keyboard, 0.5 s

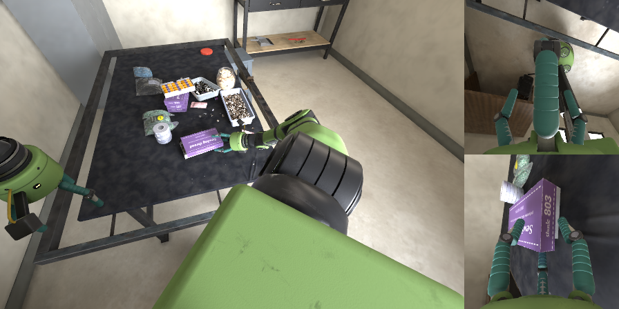R -70 673 595, -85 41 32, 50 46 74, 63. L -332 374 157, 0 100 0, 51 0 86, 102. Camera 709, 0 79 61, 100 0 0

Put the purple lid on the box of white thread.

R> d6 s2
